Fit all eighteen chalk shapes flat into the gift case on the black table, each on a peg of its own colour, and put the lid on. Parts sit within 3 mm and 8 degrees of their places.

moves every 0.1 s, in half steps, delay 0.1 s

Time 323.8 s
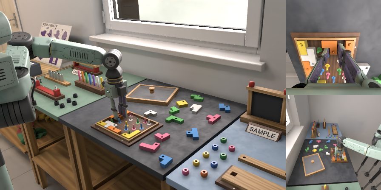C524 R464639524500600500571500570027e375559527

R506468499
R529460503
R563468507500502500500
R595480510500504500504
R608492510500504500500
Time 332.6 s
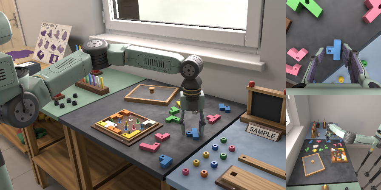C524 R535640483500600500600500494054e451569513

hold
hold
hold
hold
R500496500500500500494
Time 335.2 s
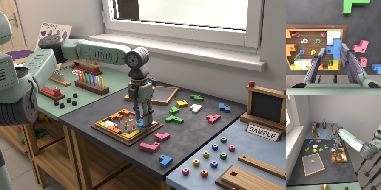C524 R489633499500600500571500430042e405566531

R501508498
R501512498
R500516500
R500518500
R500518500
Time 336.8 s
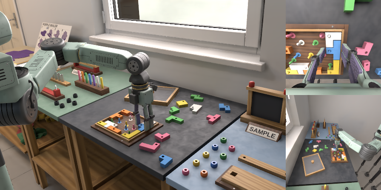C524 R490638499500600500571500430049e405568531

R508466468
R519472435500498500500e540488491
R526484408500496500483
R529494397
R531496391500496500500
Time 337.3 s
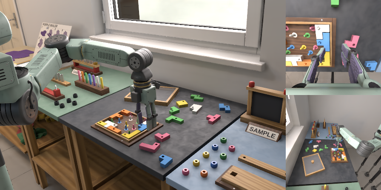C524 R493632487500600500572500431048e413565529

R530500393
R530500393499496502500
R530500393499496502500
R530500396498496499500
R530502399498496499500
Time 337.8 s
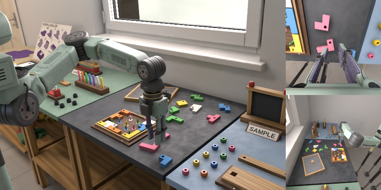C524 R501631459499600500575501433032e436562520

R525506412e569504453
R517512437500498500500e550512466
R509516463e529510480
R506516487e512510494
R503514497e503506500
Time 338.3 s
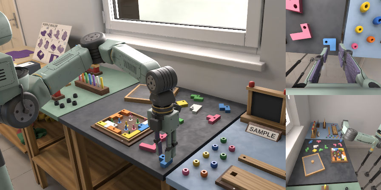C524 R507633440499600500576501435032e452563510

R500510500e500508503
R500506500e499502502
hold
hold
hold
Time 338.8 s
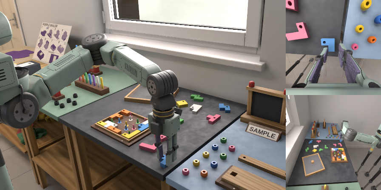C524 R508636440500600500576500435032e452564510

R495506503
R492512507
R492518507
R496518502
R498514499
R500506500500500500485
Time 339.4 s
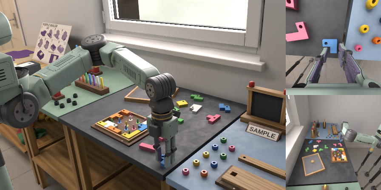C524 R506639441500600500576500435032e451565511

R500502500
hold
hold
hold
hold
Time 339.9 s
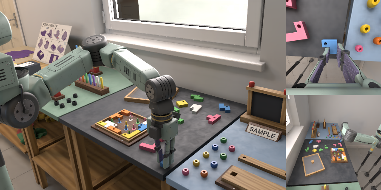C524 R506640440500600500576500435021e451565511

R500496500500500500494
R500478500500502500500
R498458506500510500500
R483446527500532500500
R464450554500554500500
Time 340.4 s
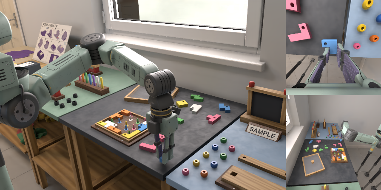C524 R506634441500600500572500431020e451563511

R447468578500566500500
R437488591500570500500
R433500595500572500500e395530560
R432502600502574501500e389536554
R432500600502574501500
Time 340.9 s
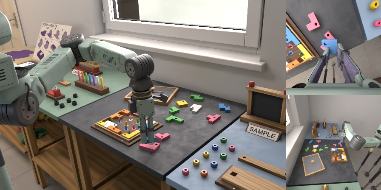C524 R489628465501600500514500401020e423567527

R435500597502572501500
R436500595502572501500
R435502597502572501500
R437502593502570501500
R441504589502566501500
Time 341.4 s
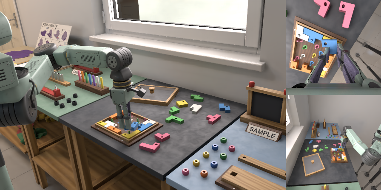C524 R473628487501600500458500409020e398573532

R452508569502552501500
R467514548500536500500
R484516526502520501500
R497516507
R502512501
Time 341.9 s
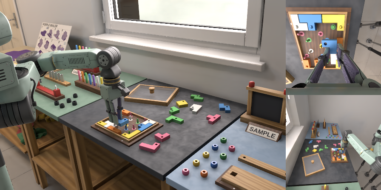C524 R464631501500600500430500429020e379580532

R500508500
R500504500
hold
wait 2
R501502498
R501506498497500500500
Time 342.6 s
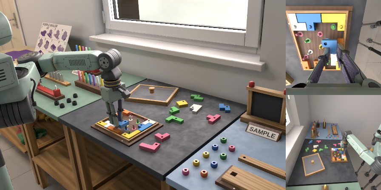C524 R464633500500600500430500429020e380581532

R500510500
R500512500
R500514500
R500514500
R500510500
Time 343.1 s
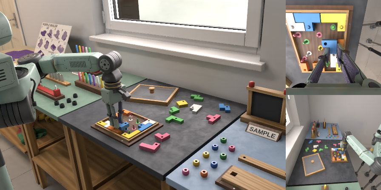C524 R464635500500600499430499429020e380582532

hold
R500502500
hold
hold
hold
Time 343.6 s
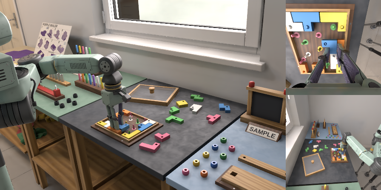C524 R464637500500600499430499429020e379583532

R500500500500500500510
R500500500500500500506
hold
hold
R506490502
R515476507500496500500
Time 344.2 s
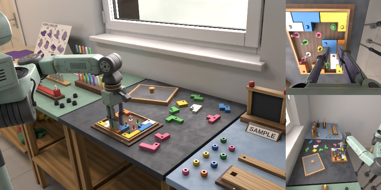C524 R464637500500600499430499429027e379583532

R537470517500482500500
R569476532502458501500e562484506
R592488546502440501505
R602496549500434500500
R602500549501434498500
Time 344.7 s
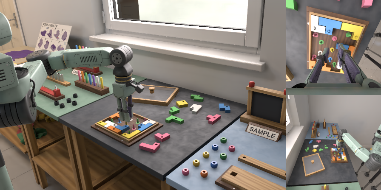C524 R477632507499600499450499413027e391579533

R603500550501432498500
R605500551501430498500
R605500551501430498500
R601502550503432500500
R599502549503434500500
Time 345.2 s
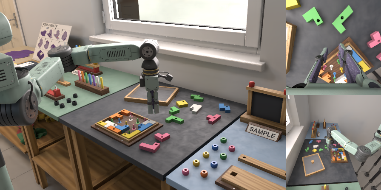C524 R506631521500600499514499401032e419576530

R584506542503444500500
R563512533503458497500
R538518520503476497500
R515518510501490498500
R505516504
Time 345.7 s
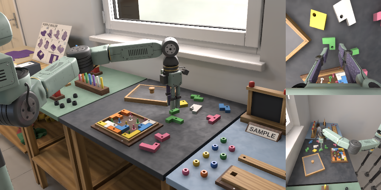C524 R522633529500600499549499413032e432577526

R500510500
R498506499
hold
hold
hold
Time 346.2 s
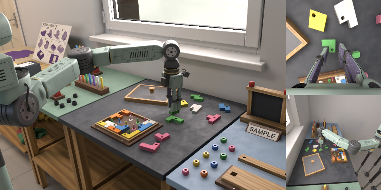C524 R522636530500600499550499414032e432578526

R496506502
R492512501
R492520501
R497522500
R500518500
R500510500500500500485
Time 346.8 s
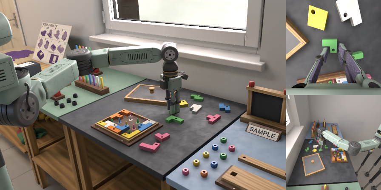C524 R521639530500600499550499414032e430580526

R500502500
hold
hold
hold
hold
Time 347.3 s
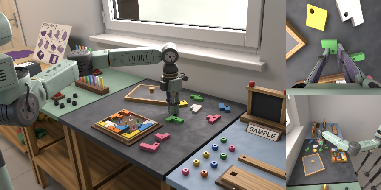C524 R521641530500600499550499414021e431580526

R500496500500500500494
R500480500500504500500
R498464499500512500500
R494454498500540500500
R487458494500570500500
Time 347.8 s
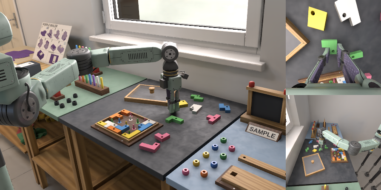C524 R521637530500600499547499412021e430578526

R475468490500588500500
R464480484500590500500e466500514
R457488480500590500500e459506516
R455494479500592500500
R455498479500592500500
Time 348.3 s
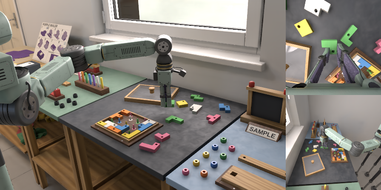C524 R514629527500600500476500403021e424576529

R452500479500592500500
R454502481499590502500
R454500481499592502500
R455500479499592502500
R454500478500592500500
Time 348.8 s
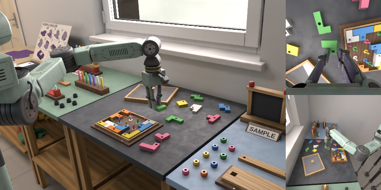C524 R502629521500600500413500450021e413577531

R454500478500592500500
R455500479500594500500
R455502479499594502500
R457504480499588502500
R458508482499582502500e466520504
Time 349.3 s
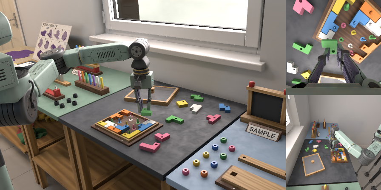C524 R491629516501600500404501530021e402579533

R466512485500566500500
R479516491500538500500
R493516497
R500512500
R502508501
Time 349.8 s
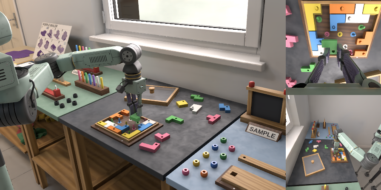C524 R483632512500600500429501570021e396583533

R500504500500500500500
hold
hold
hold
R500502500
R502506501502502501500
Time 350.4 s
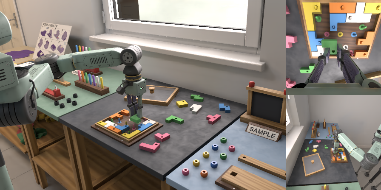C524 R483634512500600500429501570021e396584533

R502512501
R500514500
R500514500
R500514500
R500514500
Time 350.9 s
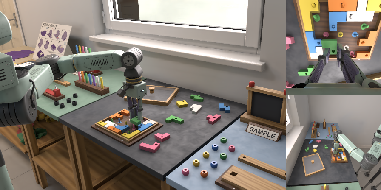C524 R484637512500600500429500571021e396585533

R500514500
R500508500
R500506500
hold
hold
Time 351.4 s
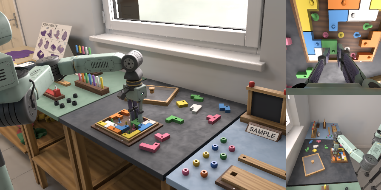C524 R484639512500600500429500571021e396586533

R500500500500500500510
R500500500500500500506
hold
hold
R500496500
R507480501
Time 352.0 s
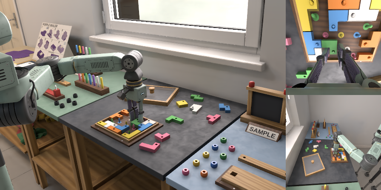C524 R484639512500600500429500571027e396586533

R520464501
R554464497
R588478496500500500540
R608490497500500500540
R613498496500500500540
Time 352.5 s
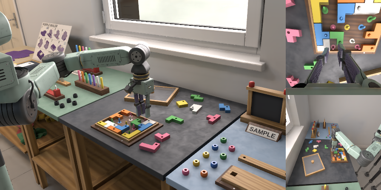C524 R494633512500600500429500571028e407582533

R612502495500500500540
R606504496501498498533
R585510499
R560516499
R530518501
